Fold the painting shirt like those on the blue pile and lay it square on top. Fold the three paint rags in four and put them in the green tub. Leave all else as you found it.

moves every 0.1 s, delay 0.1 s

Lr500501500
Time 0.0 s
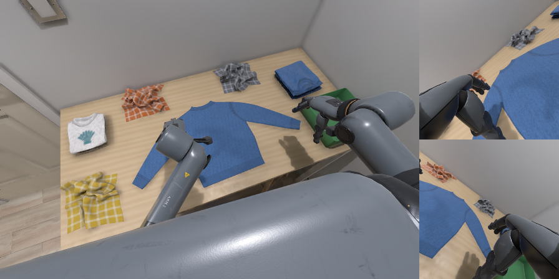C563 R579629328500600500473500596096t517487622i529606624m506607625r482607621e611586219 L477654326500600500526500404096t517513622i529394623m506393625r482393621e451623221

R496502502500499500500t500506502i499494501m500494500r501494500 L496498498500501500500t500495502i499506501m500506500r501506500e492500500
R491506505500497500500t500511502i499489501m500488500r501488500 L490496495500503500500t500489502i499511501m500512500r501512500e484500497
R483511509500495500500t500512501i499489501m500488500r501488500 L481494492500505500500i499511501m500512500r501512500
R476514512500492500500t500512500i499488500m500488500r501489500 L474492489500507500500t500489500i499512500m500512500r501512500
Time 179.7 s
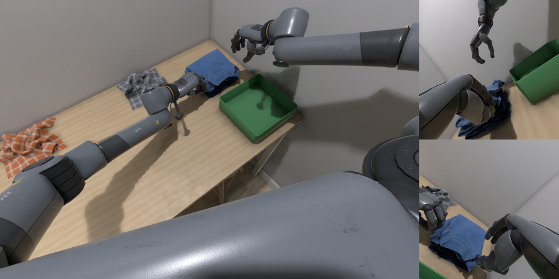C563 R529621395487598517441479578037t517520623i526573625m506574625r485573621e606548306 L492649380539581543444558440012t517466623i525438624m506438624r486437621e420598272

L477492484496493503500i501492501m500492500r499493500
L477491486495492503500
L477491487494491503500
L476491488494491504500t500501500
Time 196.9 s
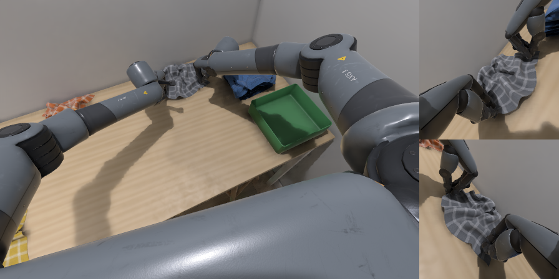C564 R493660401501600500426500567000t516545622i524551625m506548624r487547621e562568325 L453658386500600500504500400000t515462624i524449625m506449625r487452621e417583283

R502474485499500500500 L497474483
R502472484498500500500t502510496i499493496m500499499r500504500e521479499 L498473481498500500500e476486491
R502471483498500500500e520478499 L498472479e477485490
R503472481498500500500t502512496i499491496 L498471477498499499500e478486489
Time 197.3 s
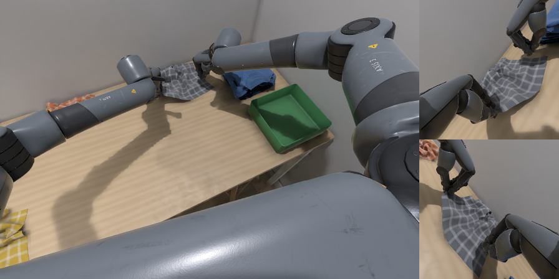C563 R494649395501600499426501567000t516545622i524551625m506548624r487548621e572561325 L451647379500600499505499400000t515462624i524449625m506449625r487452621e406578279

R503473479498500500500t503518492i499487494m500496497 L499473476e479487488
R503473479498500499500t502512495i499490496m500498499 L500473476498500499500
R503473479498500499500t501502498i500496498m500501500 L500473476498500499500
R504474479t500498499i500498499m500502501 L500473476
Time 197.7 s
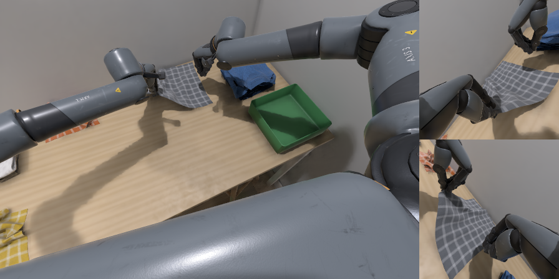C563 R495636387501600498426503567000t516545622i524553625m506550624r487551621e581553323 L451635369501600498505498400000t515462624i524449625m506449625r487452621e397573274

R504475478498500500500 L501474476498499500500
R504474478498500500500i500498500 L502474476497499499500
R504473478497500499500 L502474476497500499500
R505474477497500499500 L502474476497500499500
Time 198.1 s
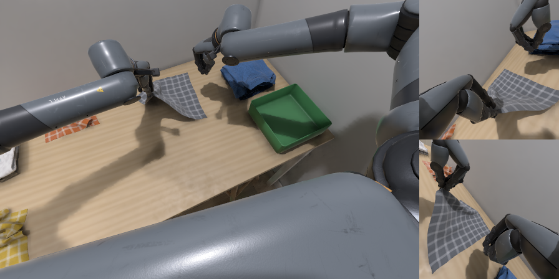C563 R498623377502600496426504567000t516542622i524553625m506550624r487551621e590544319 L451622357502600495506495400000t515462624i524449625m506449625r487452621e389567267

R504473477497500499500e512480491 L503474476497500499500
R505473477497500499500t500501500 L503474476497500499500
R505473476497500499500 L503475475497500499500
R505475475497500499500 L504475475497500499500e491483491
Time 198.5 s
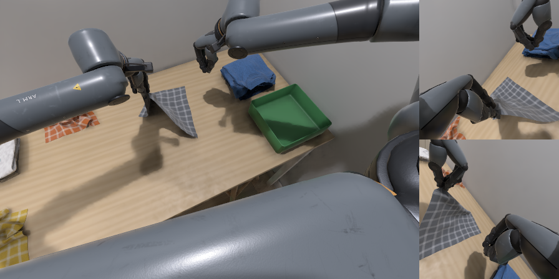C563 R500613368503600493426508567000t516542622i524552625m506551624r487551621e594539315 L452613348503600492506492400000t515462624i524449625m506449625r487452621e386563263

R506477475497500498500 L505477474497500499500
R507479474497500498500 L506479474497500499500
R507481473497500499500 L507482473496500498500
R508484473496500499500 L508484473496500498500
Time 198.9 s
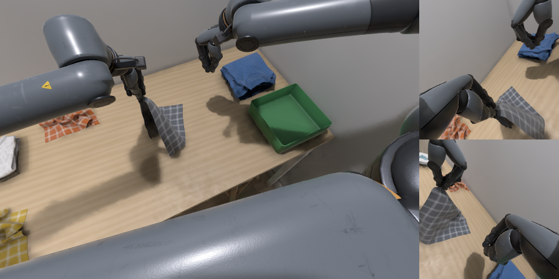C563 R503603357506599489427512567000t516542622i524552625m506551624r487551621e600533310 L454602336505599489506489401000t515462624i524449625m506449625r487452621e382556259

R509487474496500499500m500499500 L508488473496500499500
R508490475496500498500 L508490474497501499500
R506494480 L507493480497500499500
R504496485498499499500 L508496485498501499500e502512500
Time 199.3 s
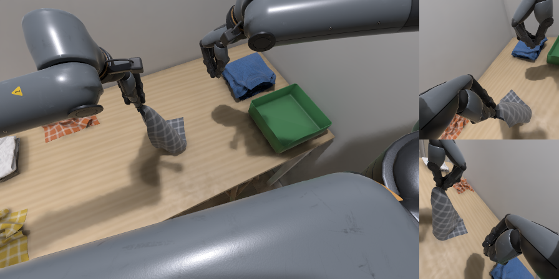C563 R506597345507598484427516566000t516542622i524552625m506551625r487551621e605529304 L458597325507599485506484401000t514462624i524449625m506449625r487452621e380553255

R504497488 L508497489498502500500e511557503
R504497490498500499500 L505497490e526589503
R504498490 L502498490498499499500e539591500
R503498492 L500499492e535563499
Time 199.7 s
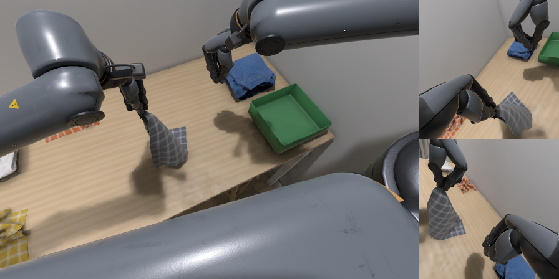C563 R509596339509598482427519566000t516542622i524552625m506551625r487551621e607528300 L461595318508598482504482402000t514462624i524449625m506449625r487452621e390583255

R502499496499500500500 L499500496499499500500e518528499
hold
hold
R499501500
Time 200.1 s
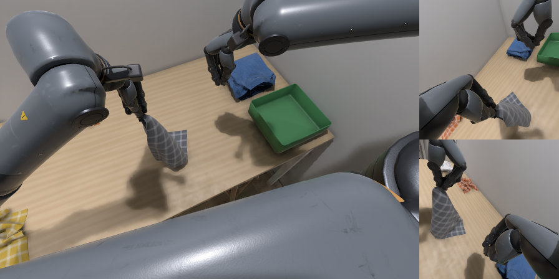C563 R509595338509598481427519566000t516542622i524552625m506551625r487551621e607527300 L461595317509598481505480402000t514462624i524449625m506449625r487452621e394590255

Ri500498499
hold
hold
Rt500502500
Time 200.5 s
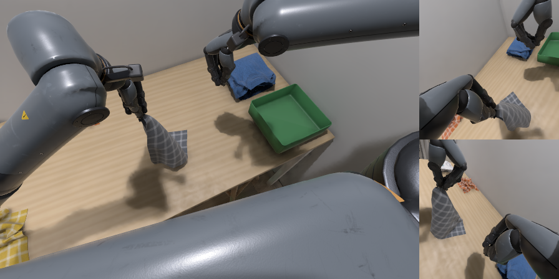C563 R509595337509598481427520565000t516542622i524552625m506551625r487551621e607528300 L461595317508598481505480402000t514462624i524449625m506449625r487452621e394590255

hold
Rm500499499
hold
hold
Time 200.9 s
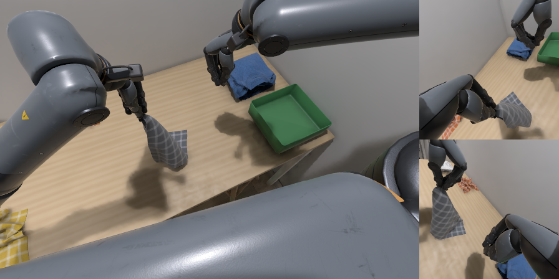C563 R509595337509598481427520565000t516542623i524552625m506551624r487551621e608528300 L461595317508598481505480402000t514462624i524449625m506449625r487452621e394590255

hold
Rm500499500
hold
hold
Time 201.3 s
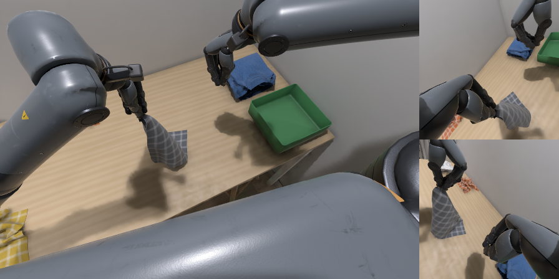C563 R509595337509598481427520565000t516542623i524552625m506551625r487551621e607528300 L461595317508598481505480402000t514462624i524449625m506449625r487452621e394590255

hold
hold
hold
hold
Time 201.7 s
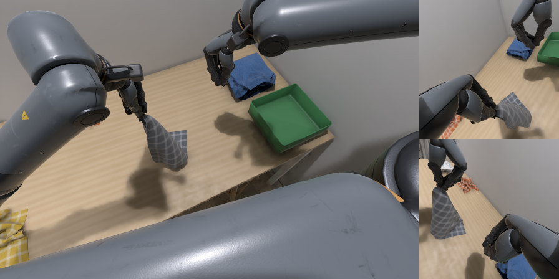C563 R509595337509598481427520565000t516542623i524552625m506551625r487551621e607528300 L461595317508598481505480402000t514462624i524449625m506449625r487452621e394590255

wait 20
Rt500501499i500499500
hold
hold
Ri500498499
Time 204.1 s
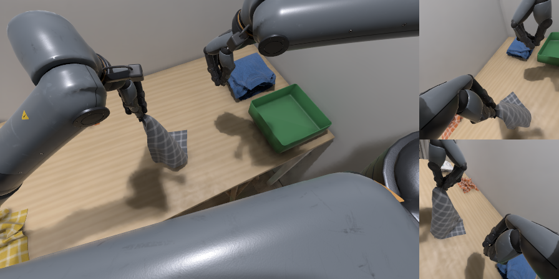C563 R509595337509598481427520565000t516541622i524552625m506551625r487551621e608528300 L461595317508598481505480402000t514462624i524449625m506449625r487452621e394590255

hold
hold
hold
hold
Rt500502500
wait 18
Ri500498499
Rt500502499
hold
hold
hold
hold
hold
hold
hold
R499501499501501500500i500498500r500501500 L497502502500501500500
R496502497501503500500t500495501i500504501m500505500r499506500 L494504504500502501500
R494504495501504499500t500485501i501509500m500517502r499515500e498510506 L491506506501503501500
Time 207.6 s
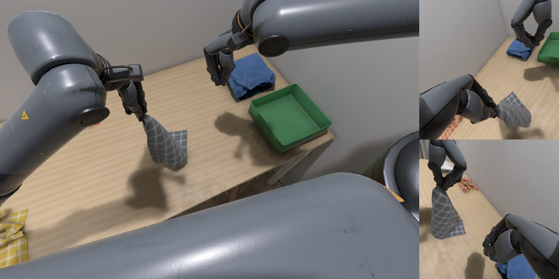C563 R509596337509598482428519566000t516542622i524553625m506551625r487552621e607528300 L460596317508598481504480402000t514462624i524449625m506449625r487452621e393589254

R492505495501505499500t500480501i502518501m500519501r498519500e499524509 L488507507501505501500
R491506494501504499500t500483500i501515500m500513499r499514500e500541511 L489507507501505502500
R493505495501504500500i501512500m500508499r499508500e500554509 L490506507500504502500
R495505496501505500500m500504499e498557506 L492506507500503501500e498497497
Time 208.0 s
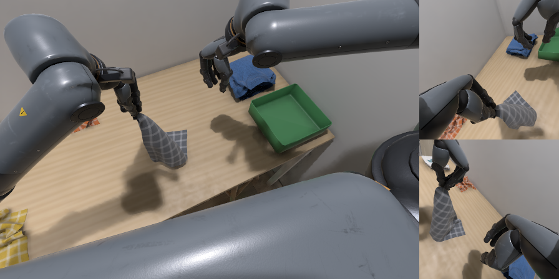C563 R506597335509598483432519571029t516523623i525569625m506569625r485570621e607543304 L455598320504598481498481402000t514462624i524449625m506449625r487452621e392588252

R495505495502505500500e493558504 L491506506501504501500
R491507493502507499500t501500501i500500499e481574504 L487510509501506502500
R488509492502509499500e471583500 L482513512501507502500
R487510491502510499500e467572496 L480515514502508502500
